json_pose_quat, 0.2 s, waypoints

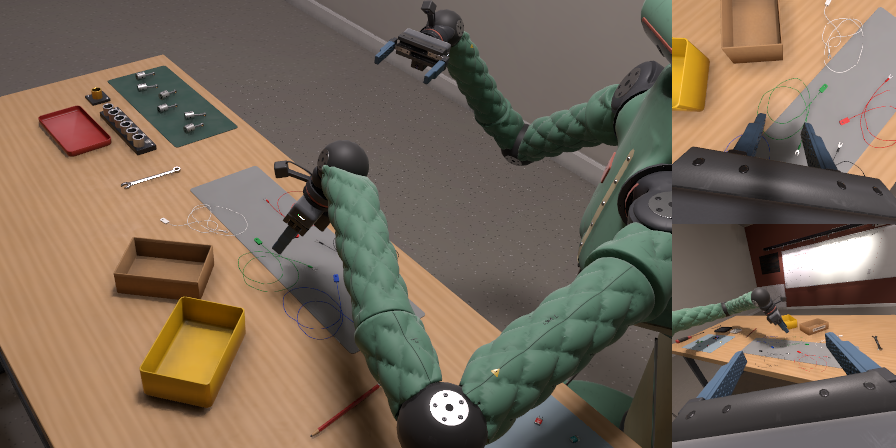R 605 -179 1104, 29 96 -7, 95 -28 10, 110. L 731 264 942, 49 2 -87, -15 -98 -11, 50. Camera 386 1342 1857, 18 -77 -61, -97 -25 3
{"right": {"position": [0.605, -0.179, 1.104], "rotation": [0.378, -0.564, -0.466, -0.567], "gripper": 0.110}, "left": {"position": [0.731, 0.264, 0.942], "rotation": [0.033, -0.964, 0.084, -0.250], "gripper": 0.050}}

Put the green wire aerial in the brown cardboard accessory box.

{"right": {"position": [0.604, -0.180, 1.104], "rotation": [0.377, -0.564, -0.467, -0.567]}, "left": {"position": [0.748, 0.239, 0.923], "rotation": [0.016, -0.980, 0.088, -0.179]}}
